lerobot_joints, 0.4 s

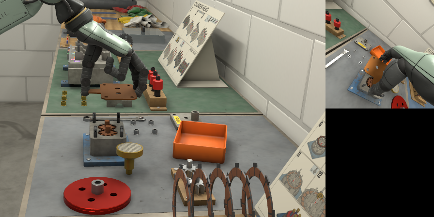R joints -26 -2 122 0 -82 0, 490 225 143, 2 1 -100, 89 45 2, 102, tips 20 -4 149, 30 118 150, 8 118 150, -14 52 67. Torso joints 771. Camera 911 -761 452, -27 91 -31, 95 30 5
{"j1.pos": -26.3, "j2.pos": -1.5, "j3.pos": 122.3, "j4.pos": 0.1, "j5.pos": -82.4, "j6.pos": -0.2, "grip.pos": 89, "thumb_x.pos": 19.8, "thumb_y.pos": -3.6, "thumb_z.pos": 149.0, "index_x.pos": 30.3, "index_y.pos": 117.6, "index_z.pos": 150.1, "middle_x.pos": 8.2, "middle_y.pos": 117.7, "middle_z.pos": 150.0, "ring_x.pos": -13.6, "ring_y.pos": 52.2, "ring_z.pos": 67.1, "t1.pos": 771.0}

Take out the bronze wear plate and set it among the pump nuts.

{"j1.pos": -37.4, "j2.pos": 5.8, "j3.pos": 109.0, "j4.pos": -6.8, "j5.pos": -77.1, "j6.pos": 10.0, "grip.pos": 76, "thumb_x.pos": 19.9, "thumb_y.pos": 23.4, "thumb_z.pos": 151.2, "index_x.pos": 29.5, "index_y.pos": 103.1, "index_z.pos": 152.1, "middle_x.pos": 7.5, "middle_y.pos": 103.3, "middle_z.pos": 149.9, "ring_x.pos": -13.6, "ring_y.pos": 52.3, "ring_z.pos": 67.1, "t1.pos": 771.0}
